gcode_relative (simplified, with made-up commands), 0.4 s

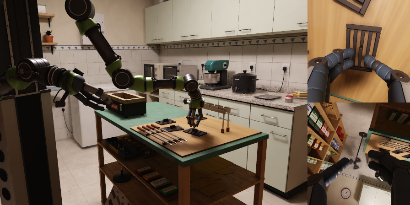R 439 -82 289, 53 59 -60, -84 41 -34, 34, tips 0 -26 146, 12 25 147, -12 25 147. L 544 538 59, -4 -10 -99, 35 93 -11, 18, tips 0 18 145, 12 -17 146, -12 -17 147. Base. Camera 919 -668 440, -45 87 -20, 89 46 -2

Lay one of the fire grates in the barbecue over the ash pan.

T2 G91 G1 X0.7 Y0.1 Z-14.0
